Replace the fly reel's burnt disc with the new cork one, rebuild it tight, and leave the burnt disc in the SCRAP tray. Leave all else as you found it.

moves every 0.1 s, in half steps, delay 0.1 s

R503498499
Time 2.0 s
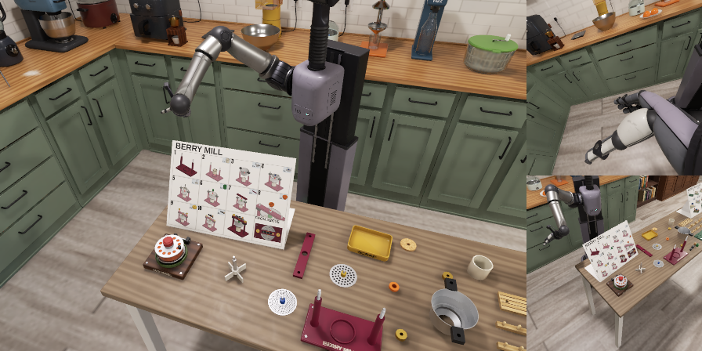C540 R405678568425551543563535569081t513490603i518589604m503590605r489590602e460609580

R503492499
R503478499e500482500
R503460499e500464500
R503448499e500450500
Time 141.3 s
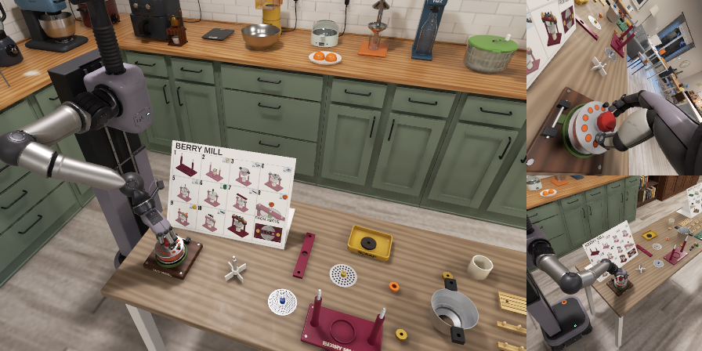C540 R424705421500600500574500433040t513513604i520566605m505566605r492534555e339628435

R500498500
hold
Rt500504500i500496500m500496500
Rt500511500i500489500m500489500
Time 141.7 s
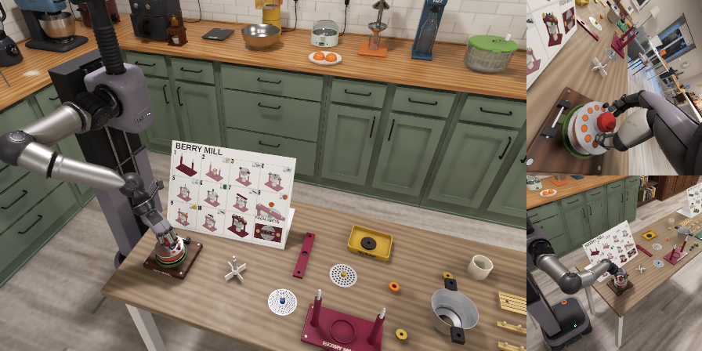C540 R424705421500600500574500433040t513513604i520565605m505566605r492534555e339628435

Rt500506500i500497500m500498500
Rt500501500i500497500m500498500
Rt500501500i500498500m500499500
Rt501509498i500493499m500493499r500500499
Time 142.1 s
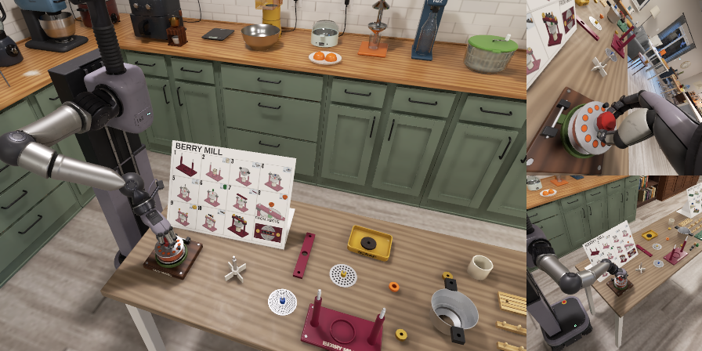C540 R424705421500600500574500433030t513518604i520560606m505561605r492534555e339628435

Rt501517496i499490498m500491498r500500497
Rt502519495i499489497m500491497
R501498503500508500500t502520494i499488497m500491497
R500498500500544500500t502520494r500500498
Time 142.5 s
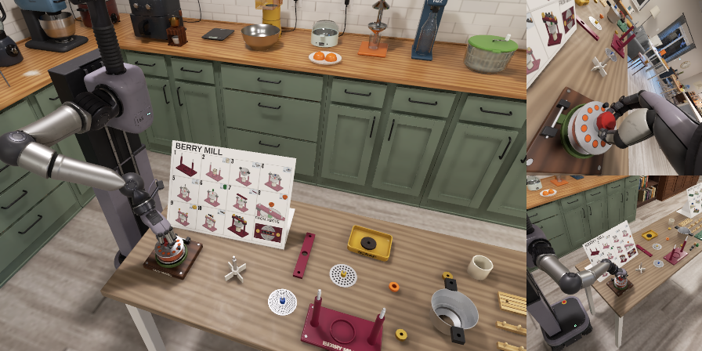C540 R424705421500600500573500432023t512521604i520557606m506556605r492534553e339628435

R500498500500584500500i498488497m499491497r500500498
R502498501500616500500t503520494r500500498
R503498502498628499500t503522493i498487496r500500498
R503498502498632499500r500500498
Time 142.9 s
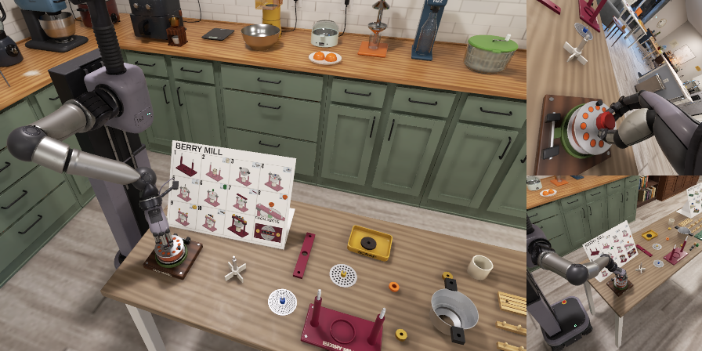C540 R424705421500600500521500402023t512520604i520556606m505555605r492534550e355622434

R502498501498632499500t503522493i498488496r500500498
R502498501499634502500t503521494i498489497r500501498
R502498501499634502500t504520494i498490497m500494497
R502498501500634500500
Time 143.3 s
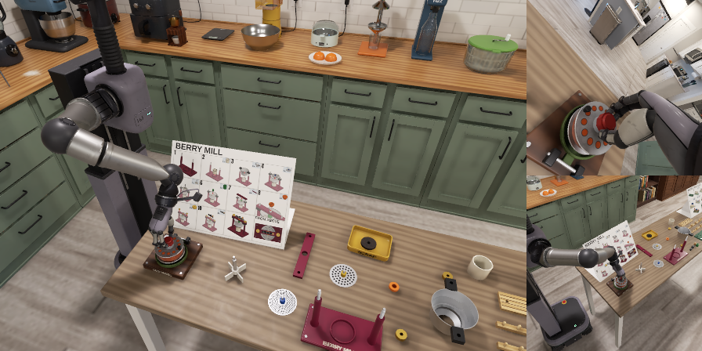C540 R424705421500600500443500418023t511520604i520556605m505555605r492535548e375620436

R500498500500634500500t505519495i499491498m500494498r500501499
R501498498500634500500
R501498498500634500500i498490497
R501498498498634499500
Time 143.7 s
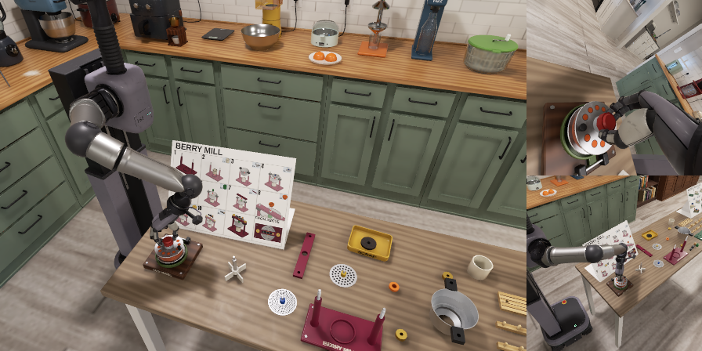C540 R424705422500600500401500486023t511520604i520556606m505556605r492536547e385625438

R499498497498634499500t505517495i498490497
R499498497499634497500i499491497m500494498
R499498497501634498500t505518495i499490497
R498498496501634498500t505520494i499489497m500493497
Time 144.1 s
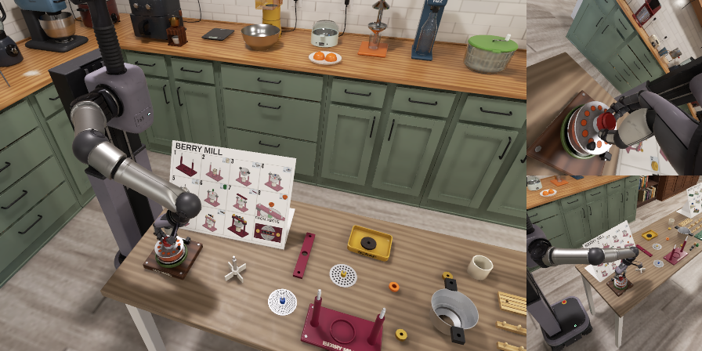C540 R425705422500600500416500554023t512520604i520557606m505556605r492536547e385630437

R497498498500634500500t505522493i498487496m500491497
R497498498498634499500t505523493
R497498498498634499500
R495498497499634497500
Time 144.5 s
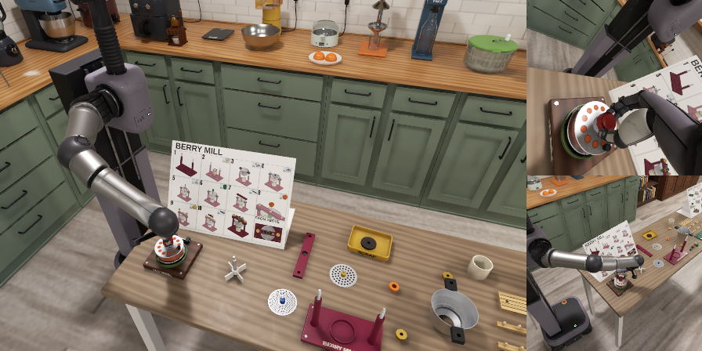C540 R425705422500600499482501598023t512521604i520557605m505555605r492536547e376632434

R495498497501634498500
R496500500501636498500t505521494i499488497m500492497
R494500499498634499500t505519494
R495500501498628499500m500493497
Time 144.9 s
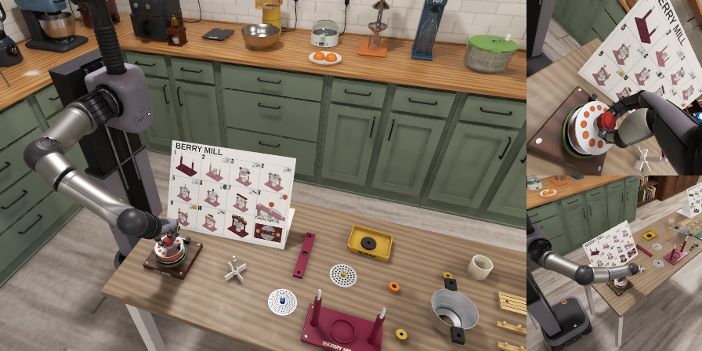C540 R425705421499600499560501580023t512521604i520557606m505556605r492536547e356632432

R495500501499618497500t505517495i498488496
R498500503500594496500t504515495
R498500503500556496500
Rt504518494i498486496m500491497
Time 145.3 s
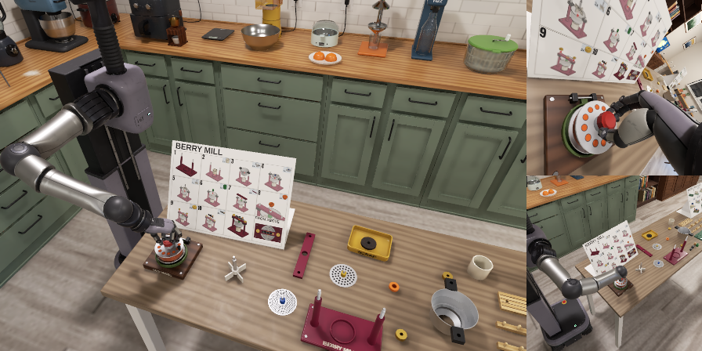C540 R424705421499600500597501526023t513521604i520558605m505556605r492536547e337637434

R500498504t504521494i498486496m500490497
Rt504521493m500490496
hold
Rt502512497i499492498m500495498
R498498503501496498500t500501500i500499500m500499500
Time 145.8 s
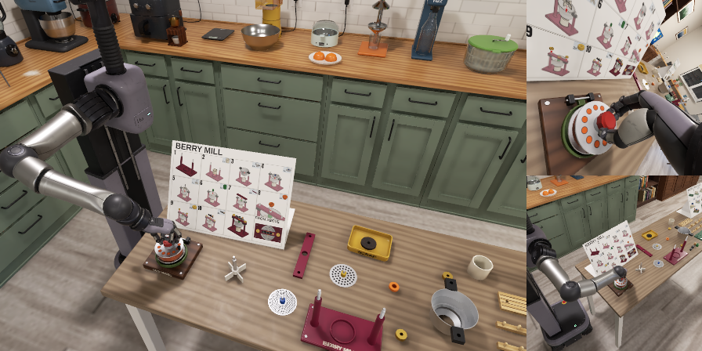C540 R424705421500600500598500520023t513521604i520557605m505556605r492536547e335639435

R498498503500490500500t500499500i500501500m500501500
R498500503500484500500t500497500i500503500m500503500
R498500503498470499500t500497500i500504500m500504500
R498500503498448499500t500493500i500507500m500507500r500499502e534480490
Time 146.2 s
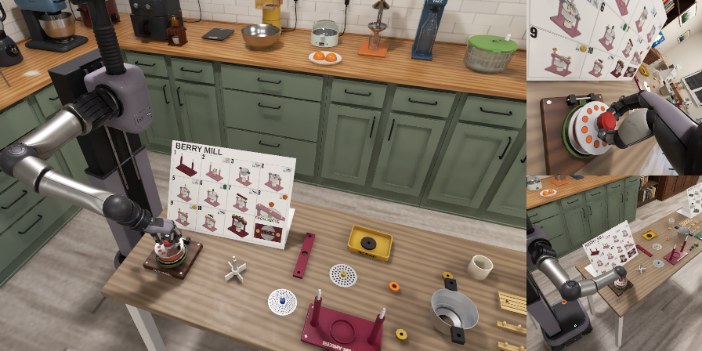C540 R424705421499600500597500525027t512519604i520560606m505558605r492536547e336638435

R500498500500422500500i500505500m500508500r500499504
R502498501500396500500t500496500m501507500r500498505
R504496500501378498500r500499505
R505496503501368498500m501500500r500499504
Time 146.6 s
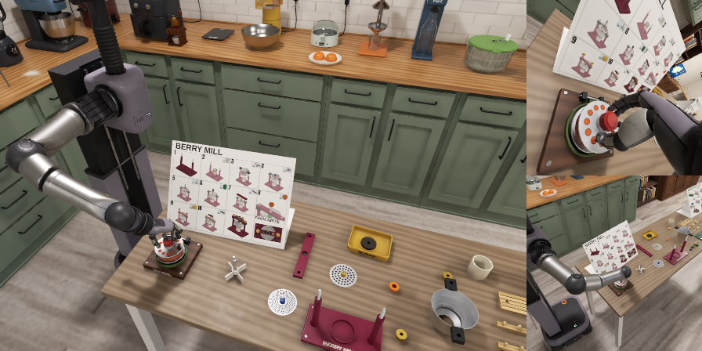C540 R424706421499600499571501570041t512513604i520566606m505567605r492534551e351632432

R504498505501366498500m500498500r500500503
R502498504500364500500
R501498503500366500500r500500501
R499498502499366502500
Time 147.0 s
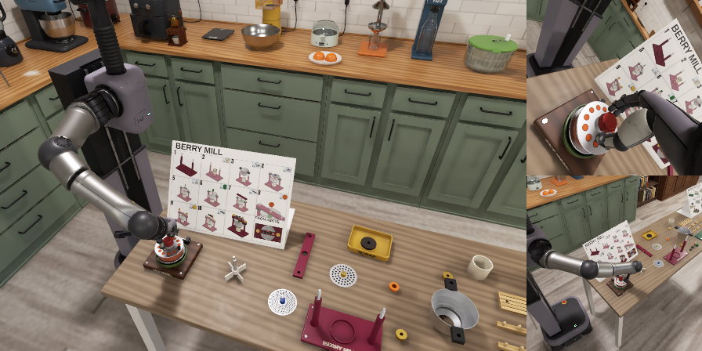C540 R424705421501600500497500600040t512513604i520566606m506566605r492534555e373632433

R499498502499366502500
R499498502499366502500
R497498501499366502500
R497496501499366502500
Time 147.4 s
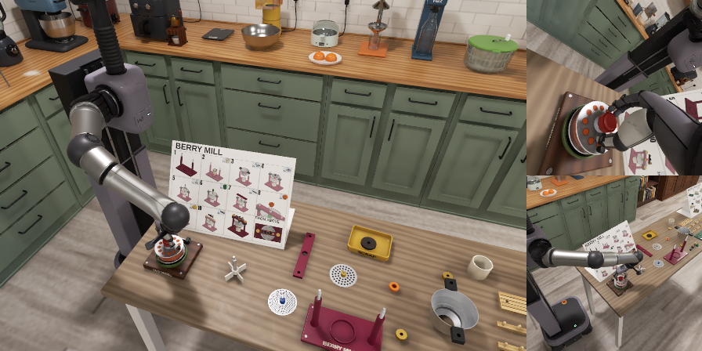C540 R424706421500600500424500565040t512513604i520566606m505566605r492534555e385630437

R499496502500366500500
R499496502500366500500
R499498502498366499500
R499498502498366499500
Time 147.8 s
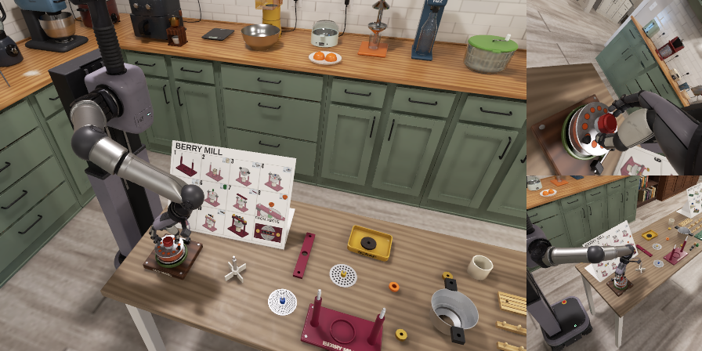C540 R424705421500600500400500498040t512513604i520566606m505566605r492534555e385626438

R501498503500366500500e449474488
R501498503499368502500
R501498503500368500500
R499498502500368500500
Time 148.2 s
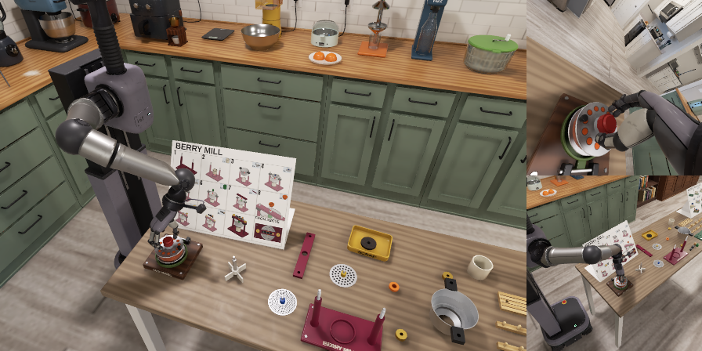C540 R424705421500600500434500425040t512513604i520566606m505566605r492534555e377621436

R499498502500366500500
R499498502500366500500
R500498504500368500500
R500498504500370500500e363556501
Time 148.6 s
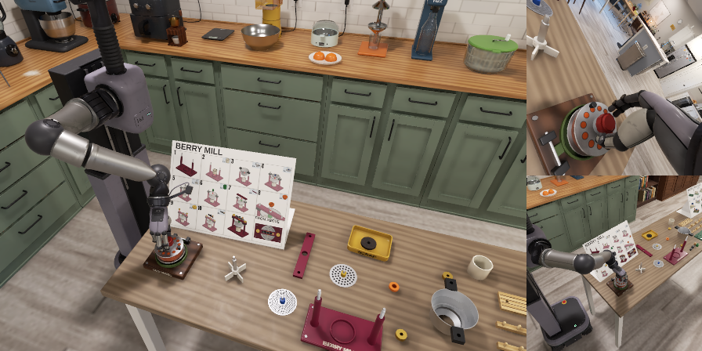C540 R424705421500600501521501402040t512513604i520566606m505566605r492534555e353621434

R501500503498388499500
R502500504498428499500
R503500502498468499500
hold
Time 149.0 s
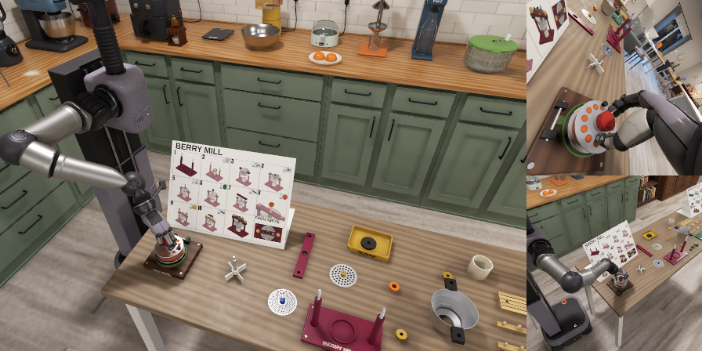C540 R424705421500600500573500432040t512513604i520566606m505566605r492534555e339628435

hold
hold
Rt500507500i500492500m500493500
R501498503t500503500i500498500m500498500
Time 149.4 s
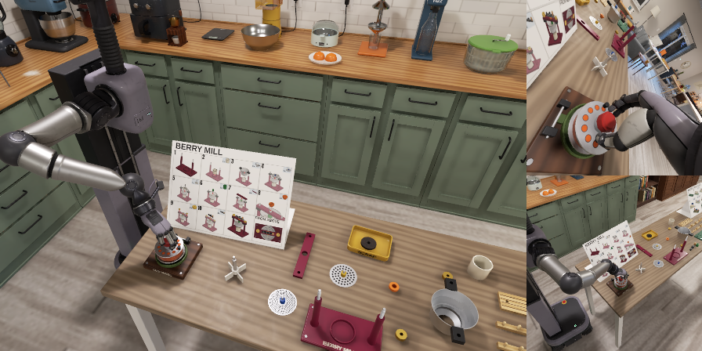C540 R424705421500600500574500433040t512513604i520566606m505566605r492534555e339628435

Rt501515497i499492498m500493498r500500499
Rt500504500i500494500m500495500r500500501
Rt500500501i500495500
Rt500497501i500502500m500497501
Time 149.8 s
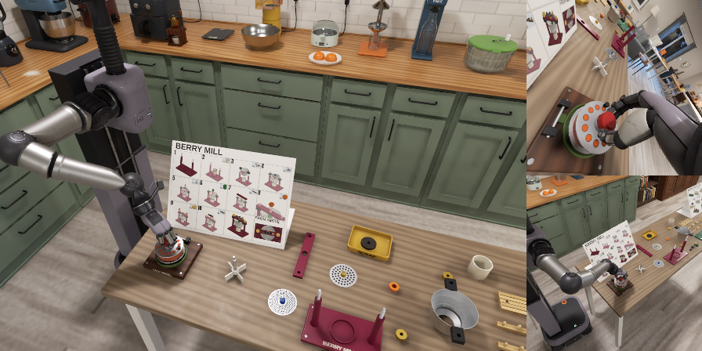C540 R424705421500600500574500433027t512519604i520559605m505559605r492533555e339628435

Rt501513497i499495498m500496498r500500499
Rt503530489i498487496m499490495r500500497
Rt504534486i498483495m499486493
Rt503527490i499486496m499488495
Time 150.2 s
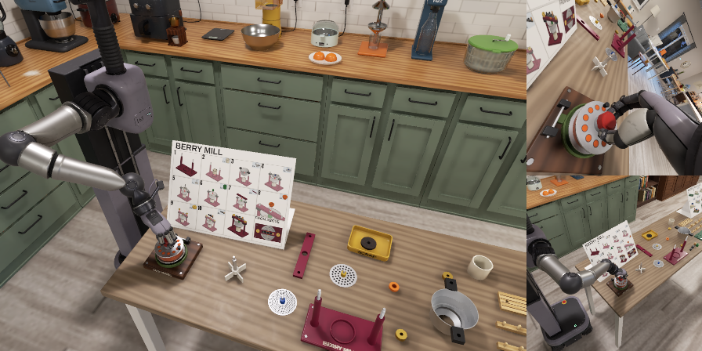C540 R424705421500600500574500433023t512522604i520558605m505557604r492534553e339628435

R502498501500516500500t504527490i498484495m500487495r500500498
R500498500500556500500r500500498
R502498501500594500500t504525491i498486496m500488496r500500498
R502498501498618499500t503524492m499490497r500500498
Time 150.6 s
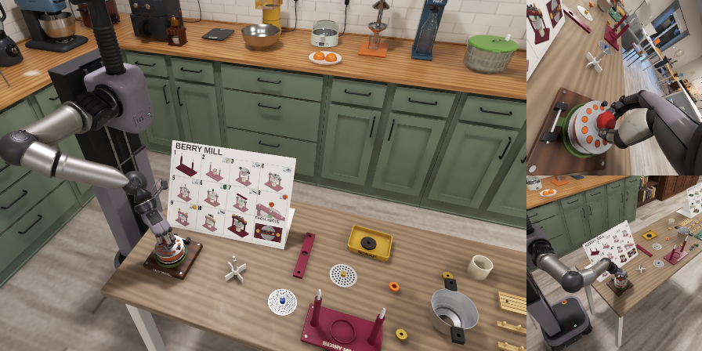C540 R424705421500600501552501415023t513521604i520558605m505556604r492534551e345626434

R503498502498626499500t502526491m499490496r500500498
R503498499498630499500t503527490i498486496m500489496r500500498
R503498499500632500500t503528489i498486496r500501498
R503498499500632500500t504527490i498487496m500490496
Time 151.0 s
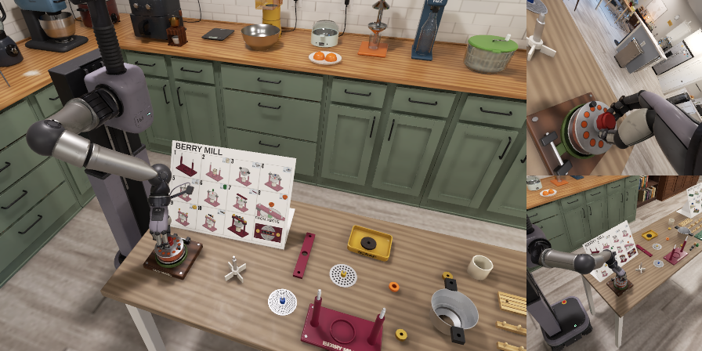C540 R424705421500600500487500401023t511520604i520557605m505555604r492534549e362620434

R503498499500632500500t504526491i499488497m499491496
R501498498500632500500t505524492i499489497m499492497r500501499
R501498498500632500500t505523493i499490497
R501498498500632500500t506522493
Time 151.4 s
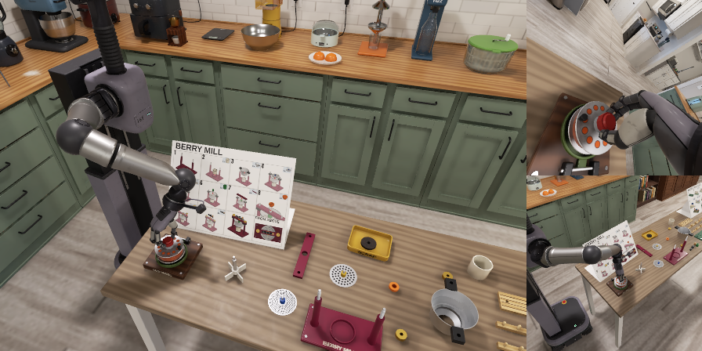C540 R424705422500600500419500442023t510520604i520556605m505556605r492535548e379621437

R501498498500630500500i498491497m500493497r499501499
R501498498498630499500t506521494
R499498497498632499500
R499498497498632499500t505523493i499488497m500491497
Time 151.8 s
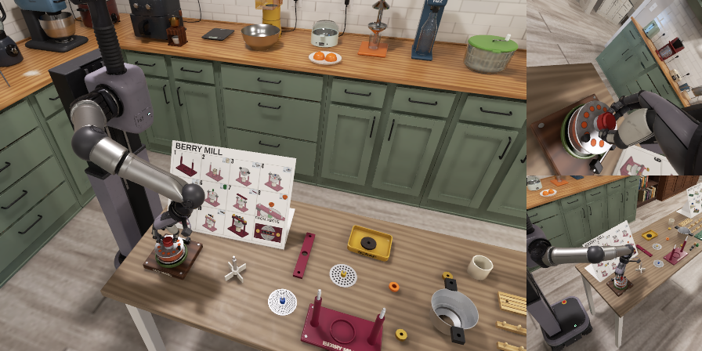C540 R425706422500600500402500518024t511521604i520557605m505556605r491536547e386627438

R498498496501632498500t505525491i499487496m500490496
R498498496501632498500
R495498497500632500500
R495498497498632499500
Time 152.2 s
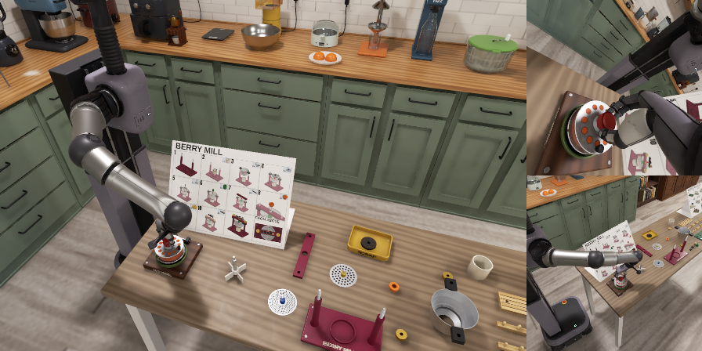C540 R425706422500600500453500588023t512521604i520557605m505556604r491536547e380633435

R495498497498632499500
R494498499499634497500
R496498500499630497500
R496498500501620498500
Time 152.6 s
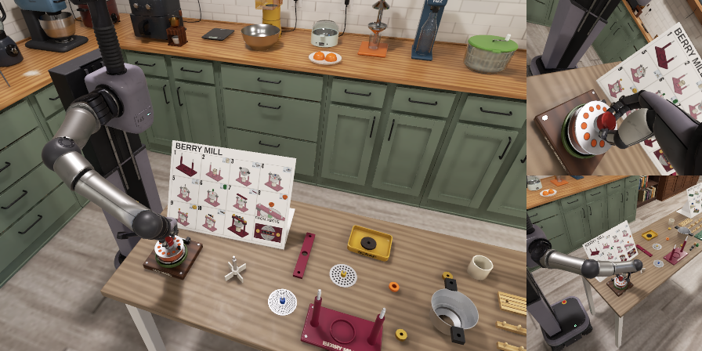C540 R425706421499600499531501595023t511521604i520557605m505556604r491536547e362632432

R495498501501606498500t505523492
R496498502501590498500
R496498502499578497500
R496498502499566497500
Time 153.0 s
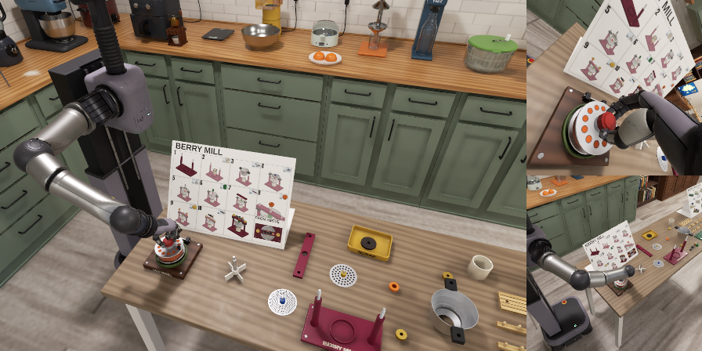C540 R425706421499600500575501566023t510521604i520557605m505556604r491536547e349633432

R498498503499552497500
R498498503499532497500t508523492
hold
hold
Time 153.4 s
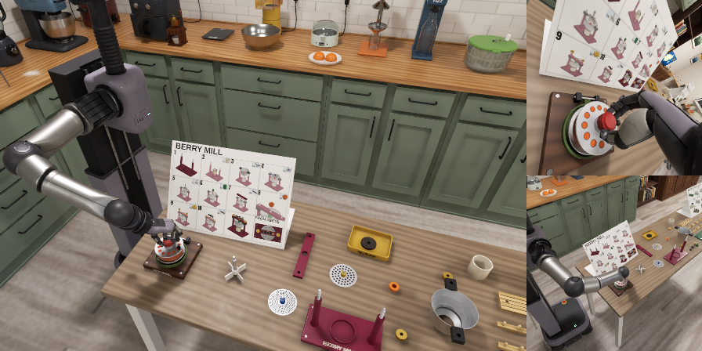C540 R425706421500600500591500542023t510521604i520557605m505556605r491536547e340636434

hold
Rt508521494i498488497m500491497
Rt504510498i499495499m500496499
Rt500499500i500501500m500501500
Rt500498500i500502500m500502500
Rt500498500i500503500m500503500
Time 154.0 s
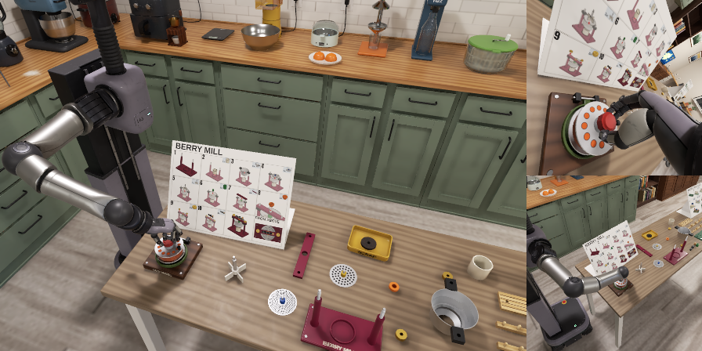C540 R424705421500600500591500542027t509519604i521559605m505558605r491536547e340636434

Rt501497500i500504500m500504500
R500498500t502490500i500509500m500510500r500499503
Rt502489500i500510500m500511500r501498505
Rt502492500m500508500r501498506
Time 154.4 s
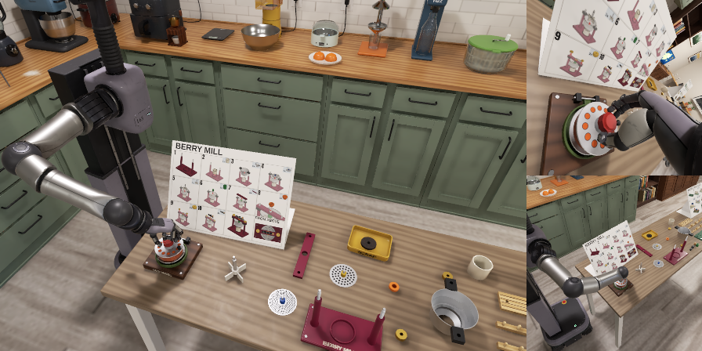C540 R424705421500600500591500542039t510514604i521565605m505565605r491535548e339636434

Rr500499505
Rt501499500r500500504
Ri499501500
hold
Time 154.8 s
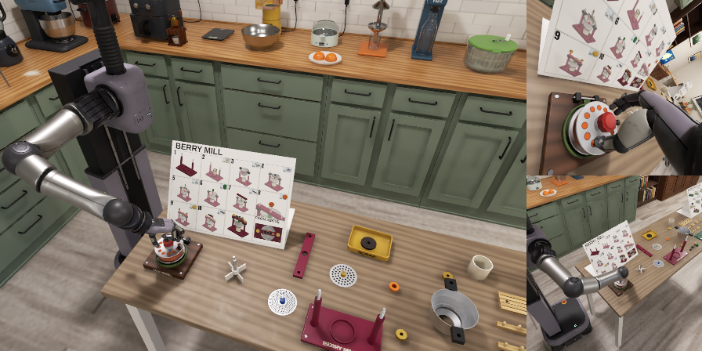C540 R424705421501600500591500542050t512508604i520570605m505570605r492534555e339636434

R499482502
R499460502
R497430505
R494408510
R485394521
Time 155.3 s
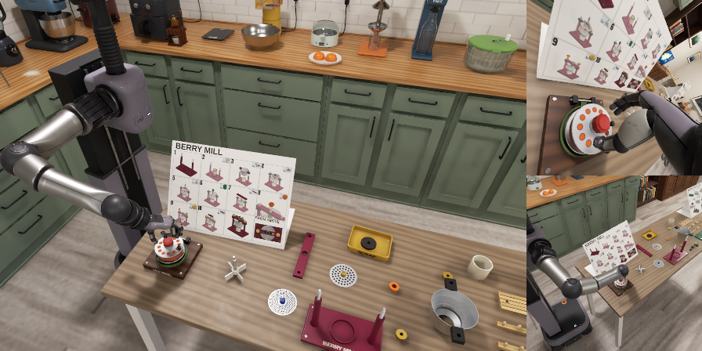C540 R424698421501600500591500542050t512508604i520571605m505570605r492534555e336637435

R473390537
R463394545
R461402549
R465420542e479518511
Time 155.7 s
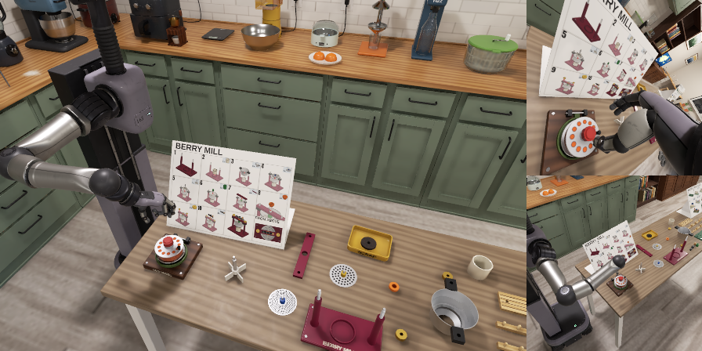C540 R419678427501600499591499542050t512508604i520571605m505570605r492534555e328645438

R473438533e486508508
R484462523e492504505
hold
hold
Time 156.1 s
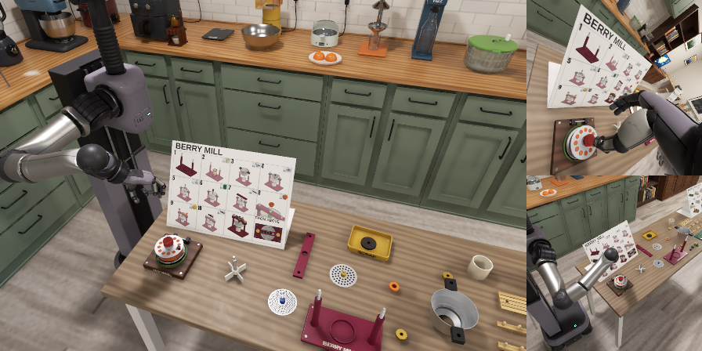C540 R414668433501600499591500542050t512508604i520571605m505570605r492534555e326647439

hold
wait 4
R502498504
hold
hold
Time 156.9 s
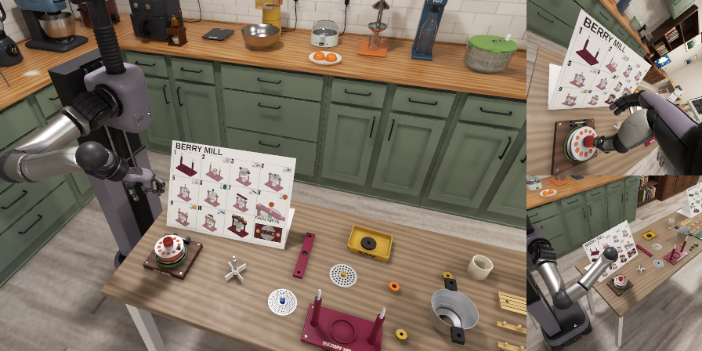C540 R415668433501600500591500542050t512508604i520571605m505570605r492534555e326646439

hold
hold
hold
hold
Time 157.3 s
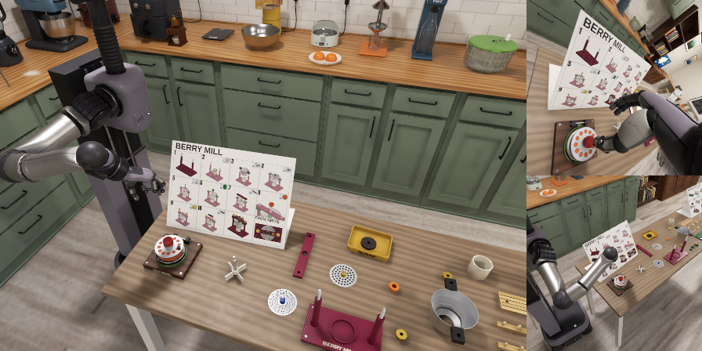C540 R415668433501600500591500542050t512508604i520571605m505570605r492534555e327646439

hold
hold
hold
hold
